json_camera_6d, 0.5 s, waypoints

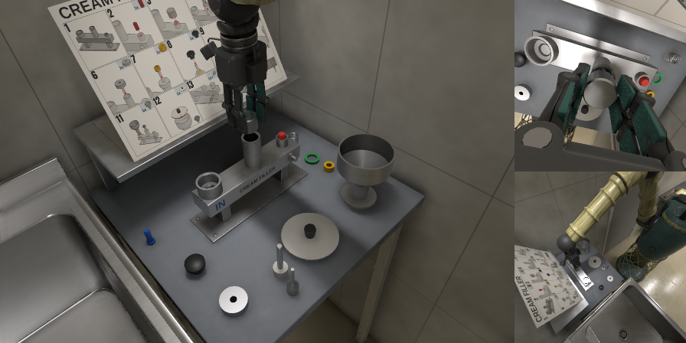R -20 -111 753, 6 73 68, 75 -49 45, 37. Camera 666, -7 -72 -69
{"arm": {"position": [-0.020, -0.111, 0.753], "rotation": [-0.663, -0.480, 0.575, 0.746, -0.490, 0.451], "gripper": 0.037}}

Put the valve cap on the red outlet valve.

{"arm": {"position": [0.048, -0.120, 0.825], "rotation": [-0.655, -0.484, 0.581, 0.753, -0.489, 0.441], "gripper": 0.028}}
